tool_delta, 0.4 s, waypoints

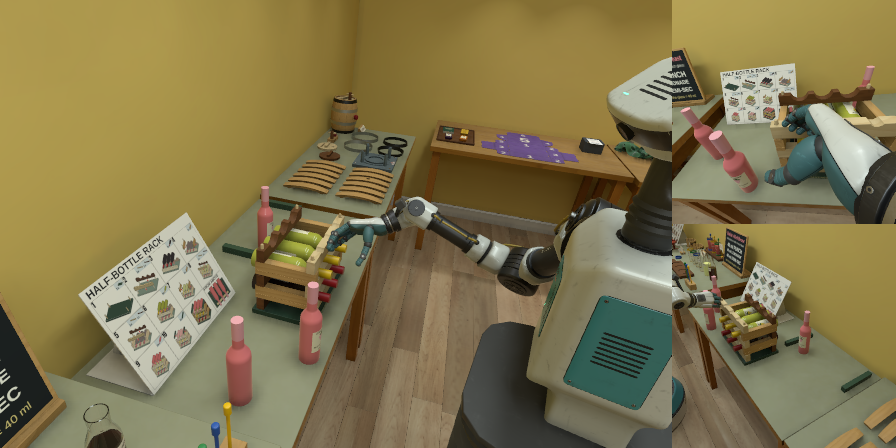R 72 646 1006, -46 68 -57, -85 -16 50, 77, tips 15 1 124, 21 92 125, 4 93 126, -12 93 121, -28 95 107. Base. Camera 902, 4 48 87, 100 -7 0

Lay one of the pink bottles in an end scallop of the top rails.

R486461619483534534499t500500500i500500500m500500500r500500501l500499500 B500500500
